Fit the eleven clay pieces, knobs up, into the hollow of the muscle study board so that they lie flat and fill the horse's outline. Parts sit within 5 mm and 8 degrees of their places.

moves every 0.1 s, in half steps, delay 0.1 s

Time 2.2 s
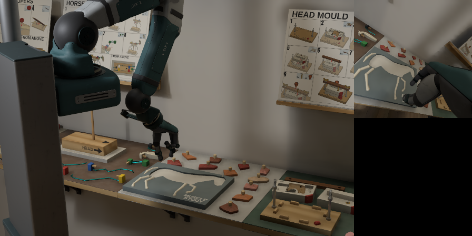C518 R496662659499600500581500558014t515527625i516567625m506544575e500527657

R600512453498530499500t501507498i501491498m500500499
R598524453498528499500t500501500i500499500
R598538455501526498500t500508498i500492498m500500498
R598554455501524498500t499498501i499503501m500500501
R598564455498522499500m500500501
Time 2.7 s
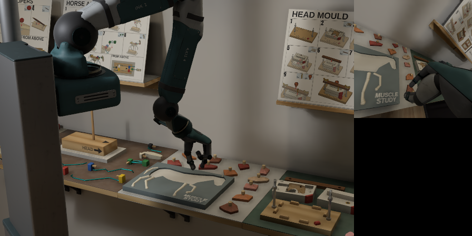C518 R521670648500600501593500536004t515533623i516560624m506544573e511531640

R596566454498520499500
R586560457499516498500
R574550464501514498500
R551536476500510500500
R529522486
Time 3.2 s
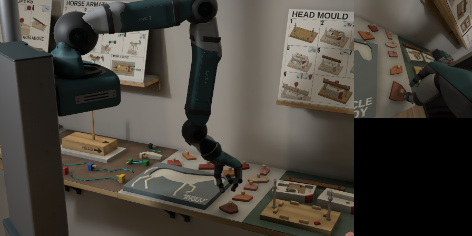C518 R541685639499600500597501523010t515529625i515564625m506544574e517544629

R512512493
R503508497
R499506498
R501504498
hold
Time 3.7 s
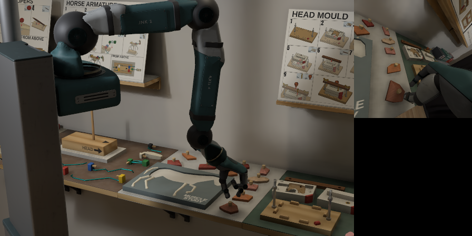C518 R543687638500600500597501522010t515529625i515564625m506544574e518546628

R500502500
hold
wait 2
R498502499
R496506501
R494516506501498498500
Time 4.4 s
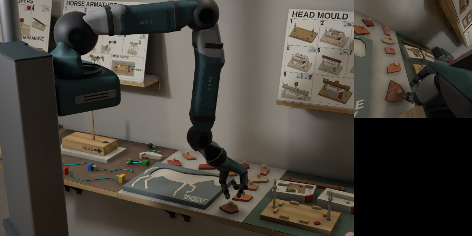C518 R542687638500600500597500522010t515529625i515564625m506544574e518547628

R495528511
R496534511500496500500
R496532511t500506500i500495500
R497520510500498500500
R498510506t500506500i500495500
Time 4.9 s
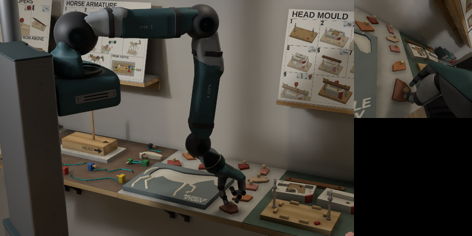C518 R541694640500600500597500525006t515532625i515562626m506544574e517554631

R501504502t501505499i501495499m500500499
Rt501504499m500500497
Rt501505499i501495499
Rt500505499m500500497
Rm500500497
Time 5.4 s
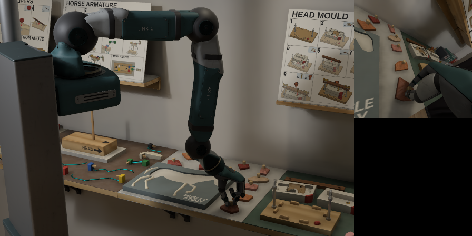C518 R541695641500600500597500525001t515535625i516558626m506544572e517555631

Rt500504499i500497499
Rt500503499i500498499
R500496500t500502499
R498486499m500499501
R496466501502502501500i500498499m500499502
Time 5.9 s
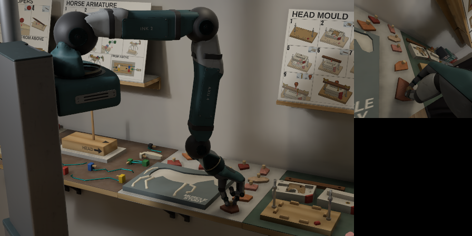C518 R541694641500600500597500525001t515535624i516559625m506544570e517553631

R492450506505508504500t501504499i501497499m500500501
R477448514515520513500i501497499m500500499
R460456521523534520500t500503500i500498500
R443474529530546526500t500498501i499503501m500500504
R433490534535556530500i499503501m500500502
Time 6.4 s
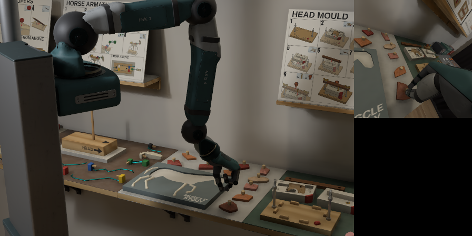C518 R533683645490598517599510503000t515538624i516556625m507543571e515541634

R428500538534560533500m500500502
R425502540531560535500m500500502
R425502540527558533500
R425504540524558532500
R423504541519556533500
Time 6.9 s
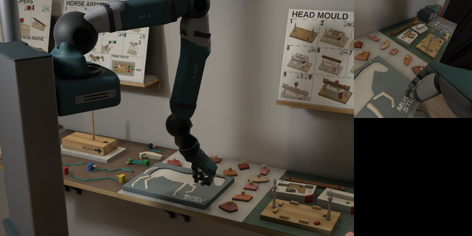C518 R514683656481585550582542460000t515536625i516558625m507543574e511541645

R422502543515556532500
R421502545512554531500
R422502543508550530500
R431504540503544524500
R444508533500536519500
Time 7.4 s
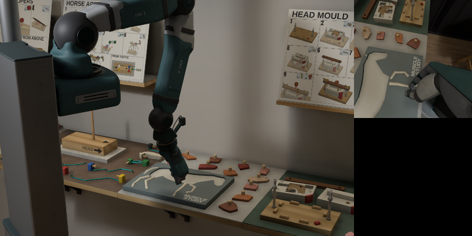C518 R495683668488575565543563436000t515536625i516558625m507543574e500540662

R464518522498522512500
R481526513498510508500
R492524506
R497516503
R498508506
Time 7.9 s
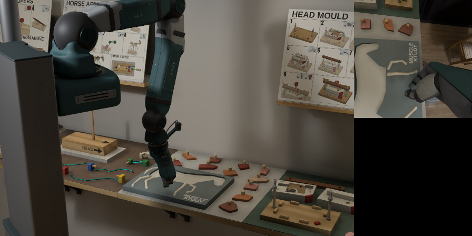C518 R489688671490575565532565431000t515536625i516558625m507543574e496545669

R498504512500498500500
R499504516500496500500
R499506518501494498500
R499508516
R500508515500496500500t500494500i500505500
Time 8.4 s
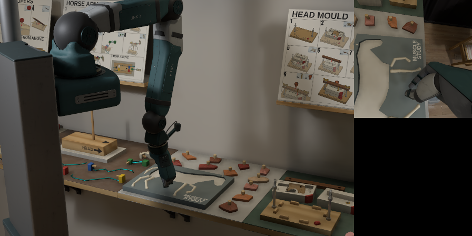C518 R489690675488575565534565432000t515536625i516558625m507543574e493546671

Rt500493500i500507500
R499502504500498500500
Rt500497500i499503500
R499498502
R499492502
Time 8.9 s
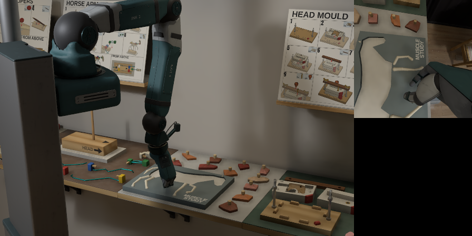C518 R489691676487575565535565433009t515529625i515565625m507543575e493547671

R500482500
R500470500500496500500
R501464498501490498500
R504472499503472490500
R504486499503452484500
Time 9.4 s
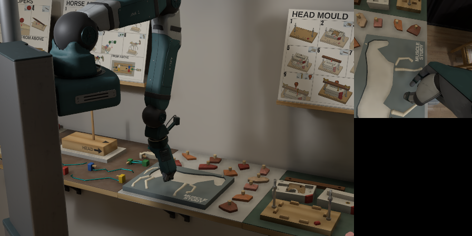C518 R489684676483575564543564437010t515529625i515565625m507543575e493540670

R506494500501432475500
R506498500499418468500
R506498500497412463500
R506496502493408460500
R503496503490408457500
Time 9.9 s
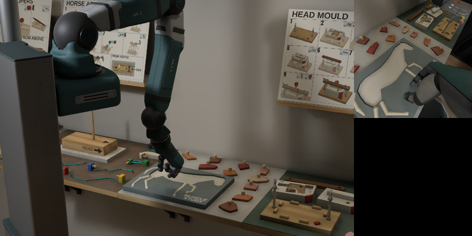C518 R490683675466584543589544485010t515529625i515565625m507543575e496542668

R499496504487406454500
R496498505486408452500
R494498505484410449500
R493498504484416451500
R493498502484430457500
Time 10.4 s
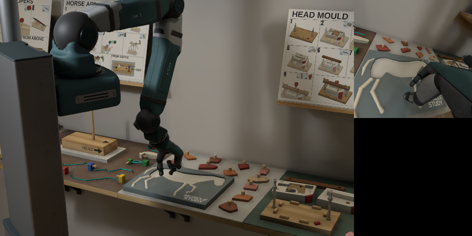C518 R491683674486599508583507555010t515529625i515565625m507543575e494545670

R493500502488452471500
R496502501495474484500
R498506499498490493500
R500508500
R500506500
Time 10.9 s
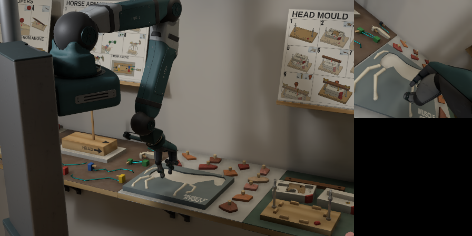C518 R490684674500600500568500573010t515529625i515565625m507543575e493548671

R500504500
hold
hold
hold
R507500496500502500500
R516500488500506500500
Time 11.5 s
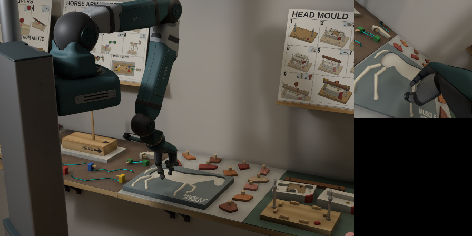C518 R491684674500600500569500573010t515529625i515565625m507543575e493548671

R540500472500516500500
R565500457500526500500
R587500441500532500500
R598498432500536500500
R603500429500536500500
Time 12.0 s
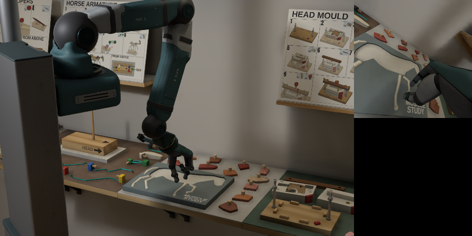C518 R508684663500600500583500555010t515529625i515565625m507543575e505547657

R604500427500534500500
R604500425498532499500
R602498427498530499500
R594502433498526499500
R579506441498520499500
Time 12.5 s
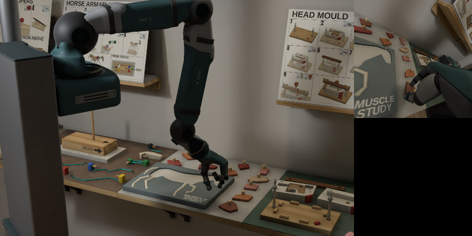C518 R531684647499600500595500532010t515529625i515565625m507543575e514544639

R555514458499514498500
R530518476
R512516489
R504510495500502500500
hold
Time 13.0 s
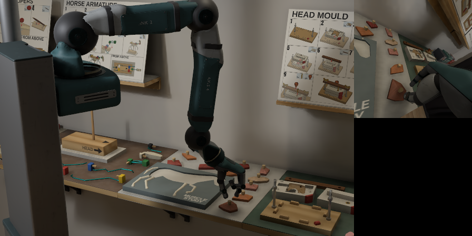C518 R541688640500600500597500524010t515529625i515565625m507543575e517547630

R501504498500500500500
hold
hold
hold
R501504502
R502510507500498500500
